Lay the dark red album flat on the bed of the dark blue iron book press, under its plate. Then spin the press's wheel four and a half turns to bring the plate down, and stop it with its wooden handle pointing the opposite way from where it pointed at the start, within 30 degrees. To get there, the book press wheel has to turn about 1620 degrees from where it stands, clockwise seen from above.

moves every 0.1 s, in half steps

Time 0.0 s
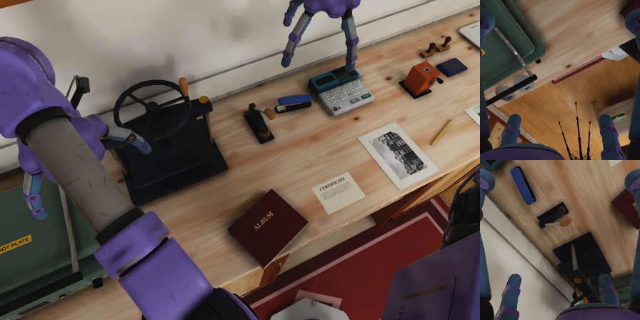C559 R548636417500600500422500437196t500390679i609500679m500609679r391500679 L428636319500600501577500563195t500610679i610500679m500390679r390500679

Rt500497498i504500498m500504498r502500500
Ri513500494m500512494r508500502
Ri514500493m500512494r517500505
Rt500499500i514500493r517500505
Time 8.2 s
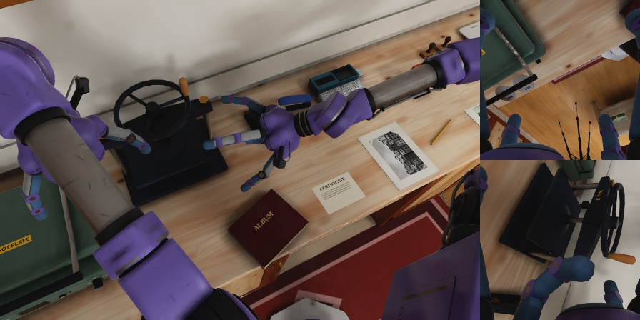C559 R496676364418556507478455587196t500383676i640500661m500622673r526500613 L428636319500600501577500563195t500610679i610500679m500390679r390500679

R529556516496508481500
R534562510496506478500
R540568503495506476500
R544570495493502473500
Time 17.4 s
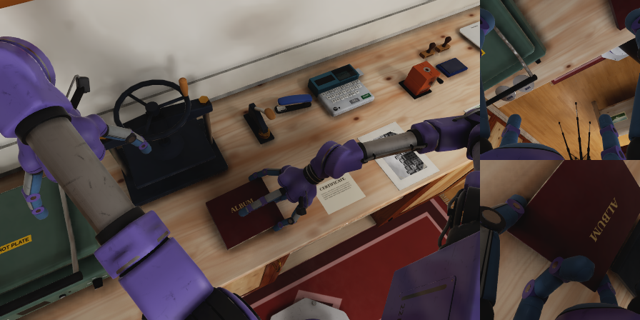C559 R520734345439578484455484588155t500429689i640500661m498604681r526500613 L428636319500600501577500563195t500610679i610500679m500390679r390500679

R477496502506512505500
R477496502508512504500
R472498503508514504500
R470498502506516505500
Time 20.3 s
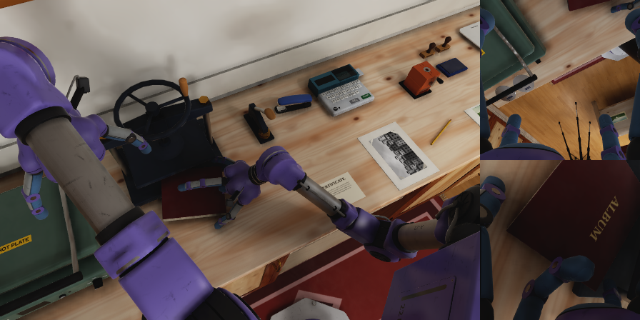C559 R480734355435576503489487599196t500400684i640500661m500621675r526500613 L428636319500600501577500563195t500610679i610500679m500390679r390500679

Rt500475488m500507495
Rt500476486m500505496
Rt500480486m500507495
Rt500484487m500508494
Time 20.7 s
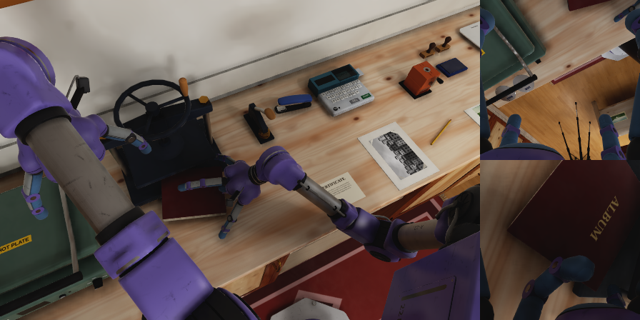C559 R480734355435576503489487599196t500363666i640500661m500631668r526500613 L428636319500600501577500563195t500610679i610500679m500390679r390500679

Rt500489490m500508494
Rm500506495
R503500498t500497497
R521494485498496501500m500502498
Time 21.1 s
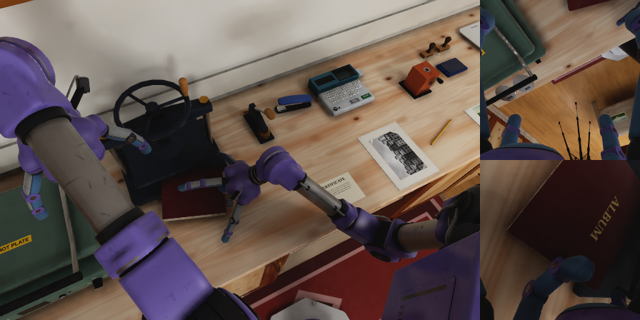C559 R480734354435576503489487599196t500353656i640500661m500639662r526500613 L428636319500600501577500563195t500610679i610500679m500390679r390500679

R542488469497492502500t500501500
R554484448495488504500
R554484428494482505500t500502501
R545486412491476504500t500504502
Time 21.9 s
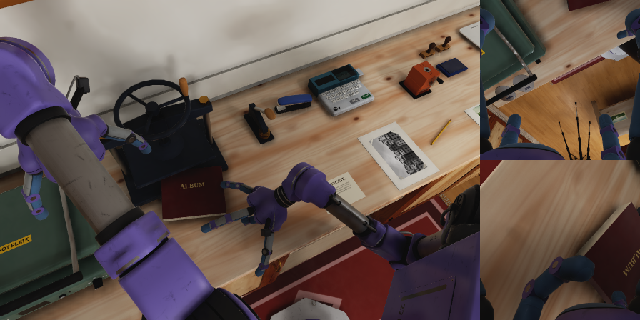C559 R497729322434571476462495592196t500358658i640500661m500640661r526500613 L428636319500600501577500563195t500610679i610500679m500390679r390500679

R513510403484466502500
R506524416484468499500
R493536436484470499500
R479540468488478497500
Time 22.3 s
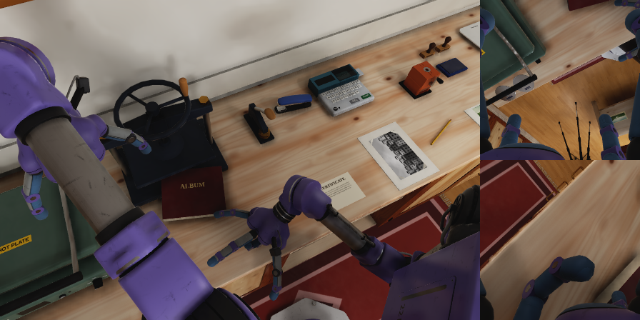C559 R498733304441567455442504581196t500358658i640500661m500640661r526500613 L428636319500600501577500563195t500610679i610500679m500390679r390500679

R473536500494488495500
R478522521496496495500
R486510532
R487502539502502499500
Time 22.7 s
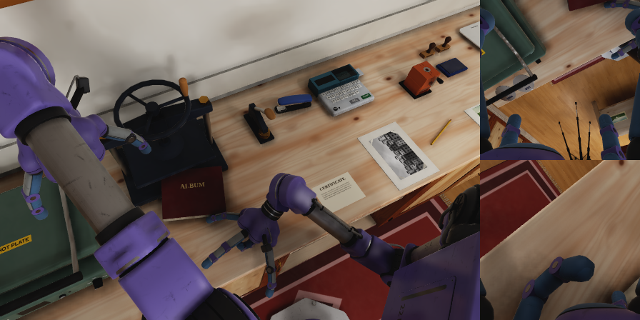C559 R494738305445567450438508578196t500358658i640500661m500640661r526500613 L428636319500600501577500563195t500610679i610500679m500390679r390500679

R482500543
R479494545503502500500m499502498
R479488545m498502498
R478482541500504500500
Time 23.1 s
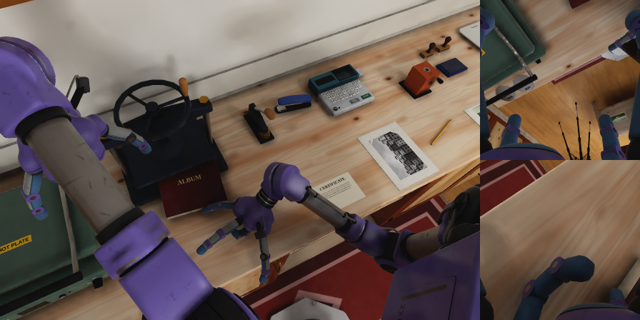C559 R490738316445568451439507579196t500358658i640500661m499635664r526500613 L428636319500600501577500563195t500610679i610500679m500390679r390500679

R478480541502504499500m499505497
R478484541503502500500m501507495
R477490539503502500500m502509494
R480496534m503510493
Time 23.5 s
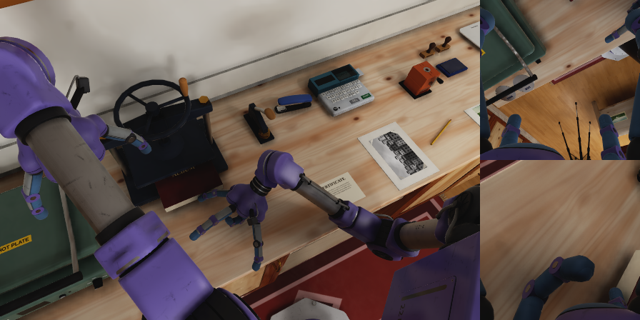C559 R485734324444568453440507580196t500358658i640500661m500636663r526500613 L428636319500600501577500563195t500610679i610500679m500390679r390500679

R485498523503502500500
R492498513m502505496
R496498505501502502500m501502498
Rm499499500
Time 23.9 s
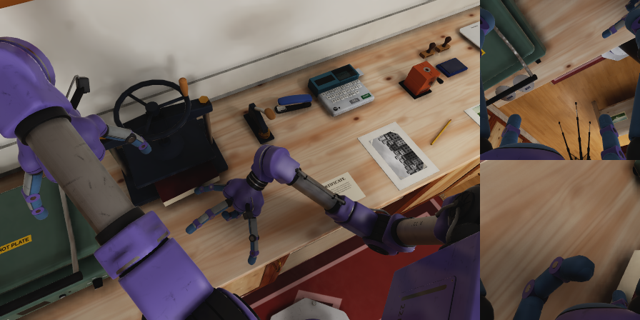C559 R483734327444569454441506581196t500358658i640500661m502640661r526500613 L428636319500600501577500563195t500610679i610500679m500390679r390500679

Rm498498501
R500500500m497497501
R491502504m499500500
R480502507502502499500m500502499
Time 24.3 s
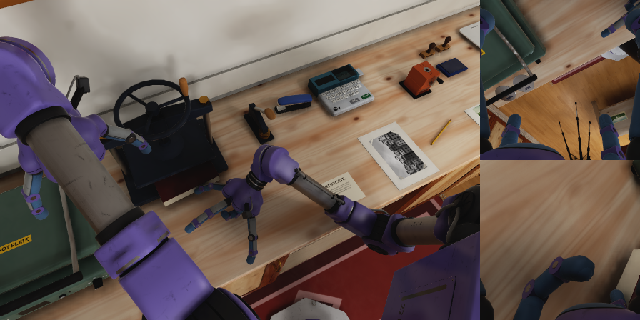C559 R482734328444568454441506581196t500358658i640500661m499637662r526500613 L428636319500600501577500563195t500610679i610500679m500390679r390500679

R472502513
R467502519502502499500m501506496
R463502524503502500500m502508495
R465502526503504500500m502507495
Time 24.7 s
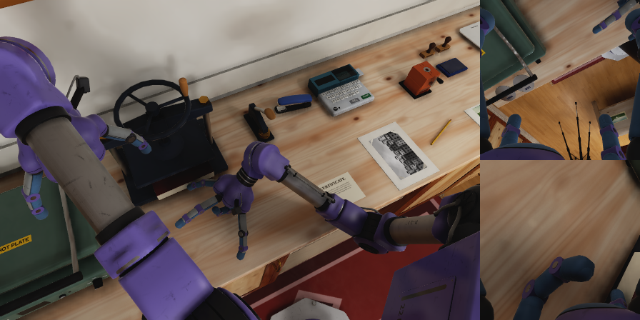C559 R475735332443569456443505582196t500358658i640500661m501639662r526500613 L428636319500600501577500563195t500610679i610500679m500390679r390500679

R469502528503504500500
R470502530503504500500m500501498
R474502529503504500500m499499500
R479502525m498498501
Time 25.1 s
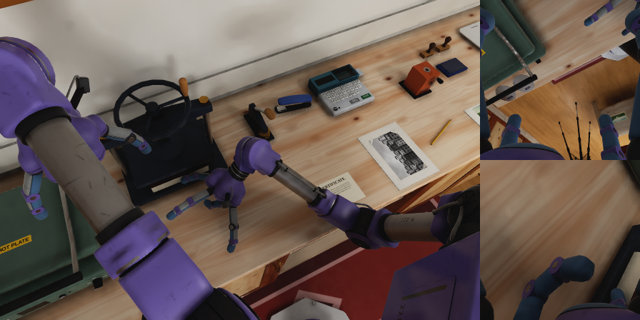C559 R469735338442570458445504583196t500358658i640500661m501635664r526500613 L428636319500600501577500563195t500610679i610500679m500390679r390500679

R484502522503502500500m497500500
R487502517m496504497
R493500510500502500500m497508495
R498500504500502500500m498509494
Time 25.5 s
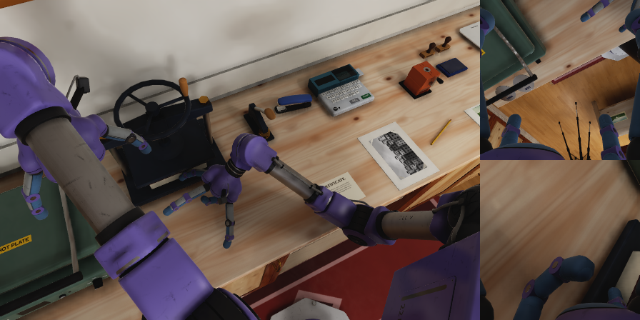C559 R467735341442570459446503584196t500358658i640500661m498635665r526500613 L428636319500600501577500563195t500610679i610500679m500390679r390500679

Rm500509494
R500500500m503508494
Rm505506495
Rm506504497
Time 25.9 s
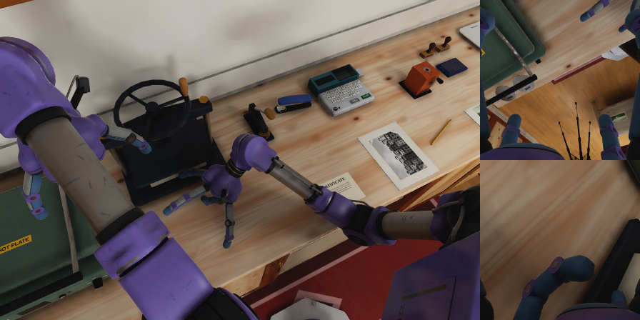C559 R467735341442570459446504584196t500358658i640500661m501640661r526500613 L428636319500600501577500563195t500610679i610500679m500390679r390500679

Rm505501499
Rm502499500
Rm498497502
R504496485501498502500m496499501 L494500495500498500500
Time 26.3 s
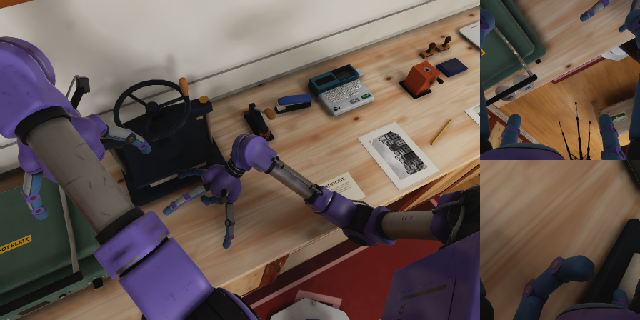C559 R467735341442570460446503584196t500358658i640500661m503639661r526500613 L428636319500600501577500563195t500610679i610500679m500390679r390500679

R510488463505494504500m496501500 L484498485502496499500
R510472443509490506500m498501499 L473496473502494499500
R505456432512486509500 L465494466502494499500
R495436442515482511500 L459494461502492499500
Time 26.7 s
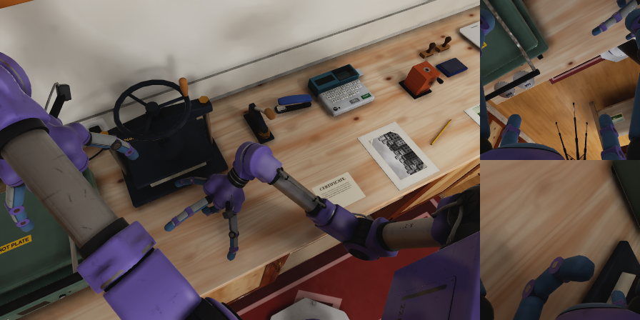C559 R468728329441570460439494579196t500358658i640500661m500639661r526500613 L422635313501600502575498567195t500610679i610500679m500390679r390500679

R482416459521482512500 L455496456503490498500
R467404479522484513500 L452496451503488498500
R462400498521486512500 L452494448502488499500
R458402514520488510500 L453494446503490500500
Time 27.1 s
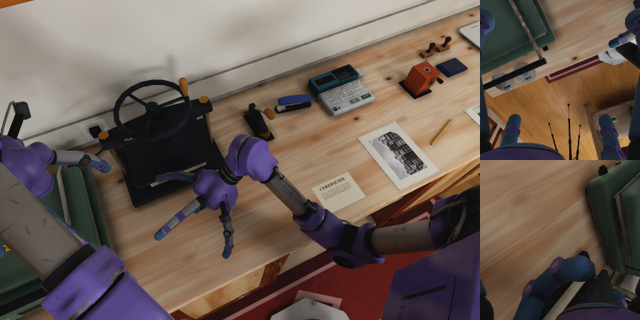C559 R461707326438570465432475569196t500358658i640500661m500640661r526500613 L412634303501600504568496573195t500610679i610500679m500390679r390500679

R456404525520490510500 L454496444503490498500
R454408532520492510500 L456496443503488498500
R453408537520494510500 L458496446503488500500
R454410542519496509500 L461498450503490500500
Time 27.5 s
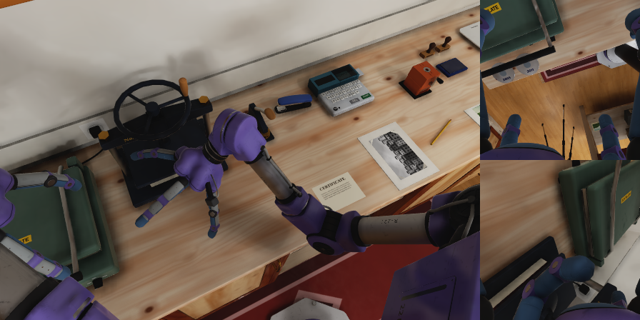C559 R451688333435571471430461560196t500358658i640500661m500640661r526500613 L402633291502600507562493578195t500610679i610500679m500390679r390500679

R455412543519496509500 L467498452502492499500
R454416546519498509500 L472498459502492499500
R454416549519498509500 L478498467502494499500
R453418552520500510500 L486500478500496500500
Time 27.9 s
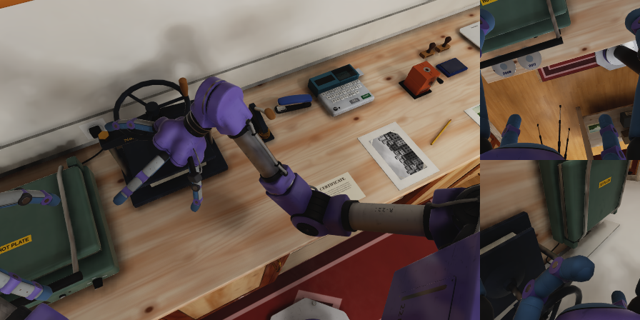C559 R441669344432570479431450552196t500358658i640500661m500640661r526500613 L397633283503600509558491581195t500610679i610500679m500390679r390500679

R455418553520500510500 L493500490
R456420555520500510500
R454422556521502512500
R454424559522502513500
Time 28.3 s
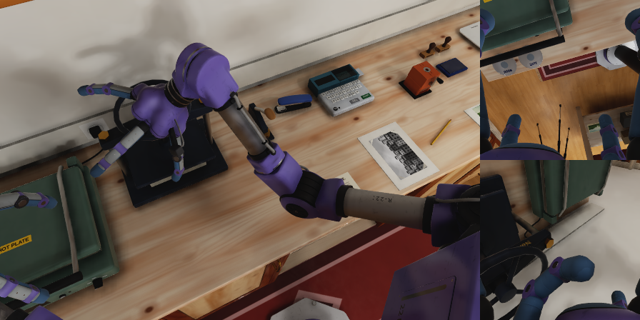C559 R431652356427568489435438544196t500358658i640500661m500640661r526500613 L396633282502600508558492581195t500610679i610500679m500390679r390500679

R455426560523502515500
R453430564523502515500
R450434567526502515500
R446442572526502515500
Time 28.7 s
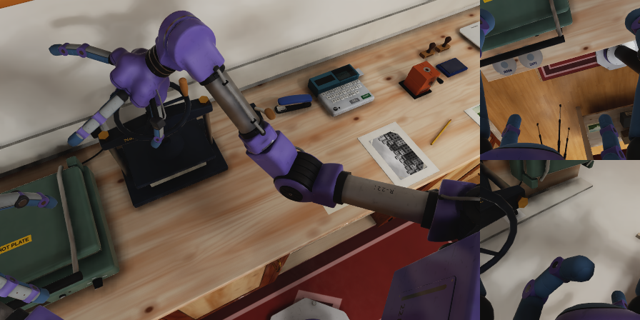C559 R420637370421562500441425531196t500358658i640500661m500640661r526500613 L396633282502600508558492581195t500610679i610500679m500390679r390500679

R443454574526500515500
R438468578527498513500
R433482581527498510500
R435504577524496509500
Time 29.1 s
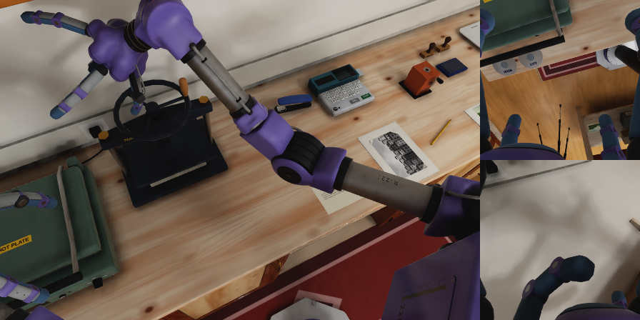C559 R407630387417555509446417515196t500358658i640500661m500640661r526500613 L396633282502600508558492581195t500610679i610500679m500390679r390500679

R442528570520496507500
R459550550515498504500
R479560523
R495560506502500503500
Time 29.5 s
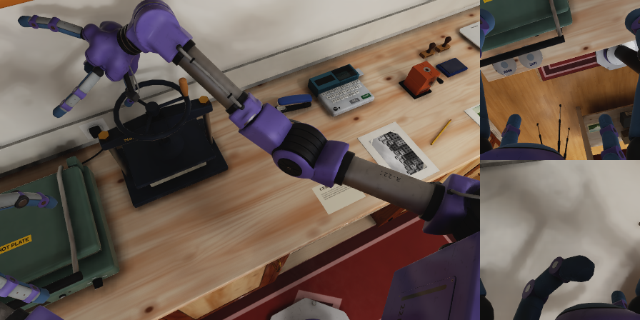C559 R400640395416553511447415507196t500358658i640500661m500640661r526500613 L396633282502600508558492581195t500610679i610500679m500390679r390500679

R498550501
R500530500
hold
R500504500
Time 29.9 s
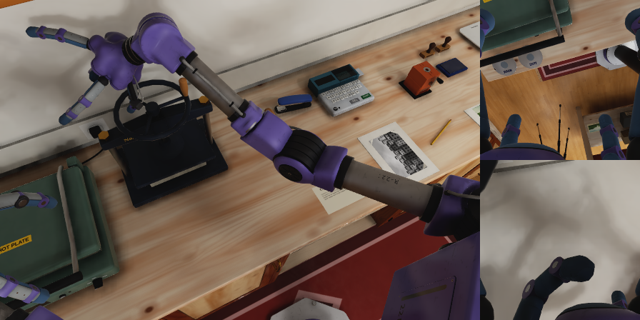C559 R400645395415552511448415507196t500358658i640500661m500640661r526500613 L396633282502600508558492581195t500610679i610500679m500390679r390500679

hold
hold
hold
R503500515
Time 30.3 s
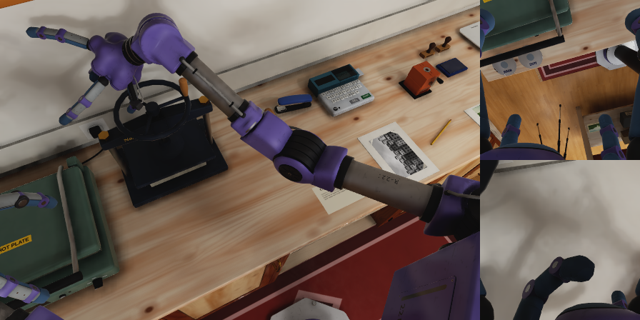C559 R400645395415552511448415507196t500358658i640500661m500640661r526500613 L396633282502600508558492581195t500610679i610500679m500390679r390500679

R507500530
R518500544
R529500550
R553502558
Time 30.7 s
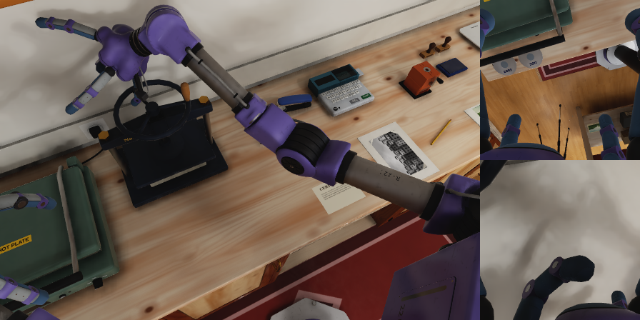C559 R402645402415552511449414509196t500361660i640500661m500640661r526500613 L396633281502600508558492581195t500610679i610500679m500390679r390500679

R576504556t500498499
R592506531 L501500502500500500500
R600506504
R591508465t500493495
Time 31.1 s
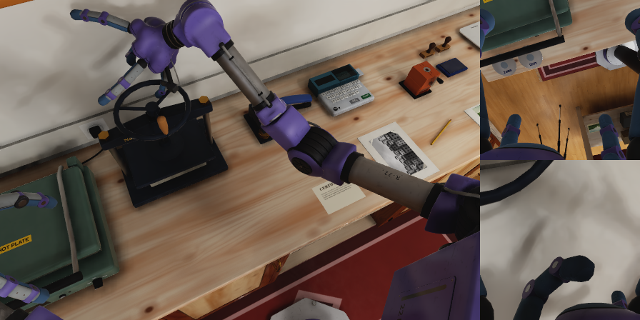C559 R422645408415551512449414508196t500364663i640500661m500640661r526500613 L396633282503600508558492581195t500610679i610500679m500390679r390500679

R579506432t500492493
R546506404t500490492 L500500500
R510506391
R464502397t500497498
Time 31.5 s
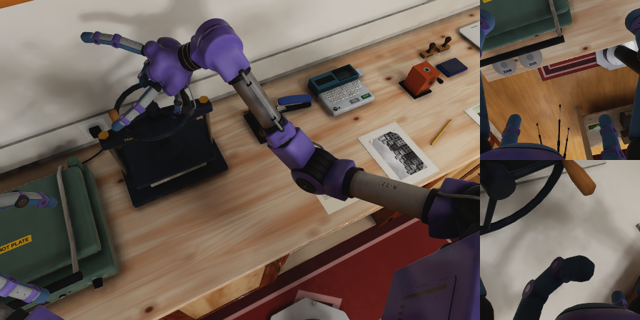C559 R429646389415551512449414505196t500355656i640500661m500640661r526500613 L396633282503600508558492581195t500610679i610500679m500390679r390500679

R431500412t500503502 L500500500
R404498447t500509506
R391496483t500510507
R401494523t500511507
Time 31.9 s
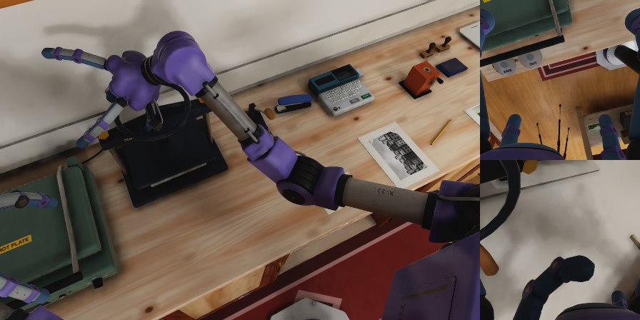C559 R410646381416554511447416506196t500359659i640500661m500640661r526500613 L396633282502600508558492581195t500610679i610500679m500390679r390500679

R420492554t500512506
R448494578t500507503
R481498596t500499498
R517500604t500493495 L500500500
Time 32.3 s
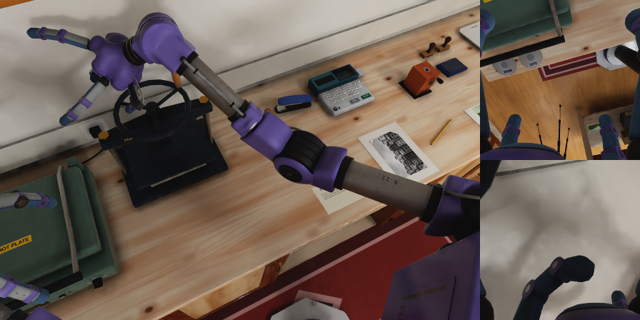C559 R401645397416553510448415508196t500365661i640500661m500640661r526500613 L396633282502600508558492581195t500610679i610500679m500390679r390500679

R557500597t500491494
R587504575t500488493
R603506539
R604510500
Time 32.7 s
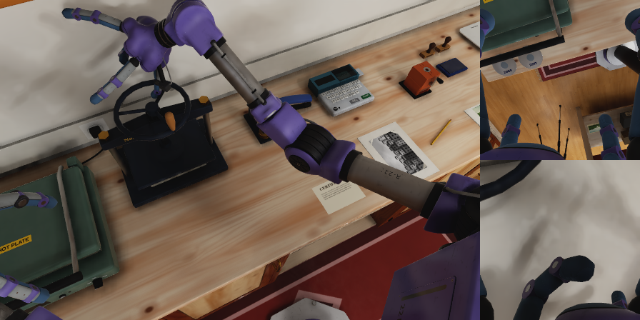C559 R418644409415552512449414509196t500358658i640500661m500640661r526500613 L396633282502600508558492581195t500610679i610500679m500390679r390500679

R592510457t500494496
R574506421t500501501
R537504398t500505504
R498504392t500508504 L500500500
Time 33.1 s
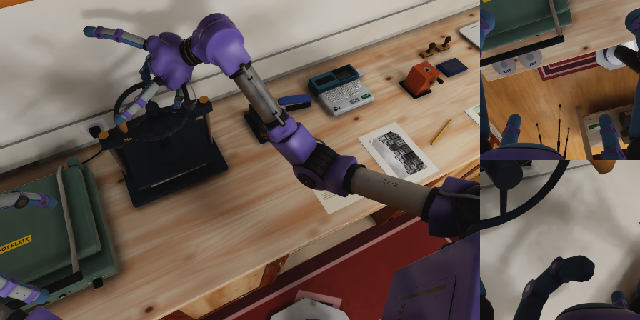C559 R430645393415551512449414505196t500360660i640500661m500640661r526500613 L396633282503600508558492581195t500610679i610500679m500390679r390500679

R454502400t500508503
R421500419t500503501
R398496456t500499498
R392494492t500495496
